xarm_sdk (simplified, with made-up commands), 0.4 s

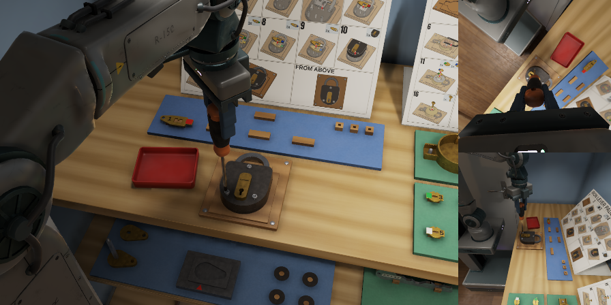R 392 -88 1071, 0 -1 -100, 71 71 -1, 31. Camera -93 -257 1584, 63 21 -75, 25 -97 -6
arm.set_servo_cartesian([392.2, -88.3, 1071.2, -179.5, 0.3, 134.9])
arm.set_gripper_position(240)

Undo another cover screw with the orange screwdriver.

arm.set_servo_cartesian([387.7, -90.1, 1072.0, -180.4, 0.2, 77.8])
arm.set_gripper_position(1)
